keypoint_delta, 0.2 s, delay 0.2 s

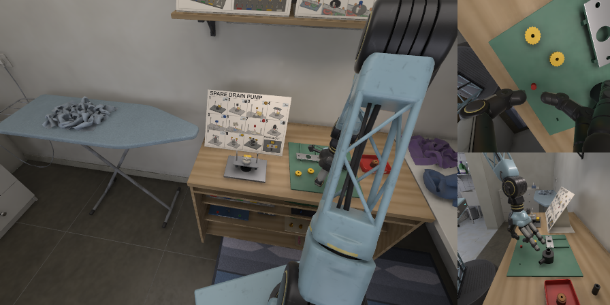R 418 782 607, 0 100 -1, 64 1 77, 24, tips 0 -25 158, 30 124 157, 0 23 160, -30 125 157. Camera 1639, 0 71 70, 100 0 0

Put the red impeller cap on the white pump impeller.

R503504498497500497503500504t500500500i500501500m500500500r500500500
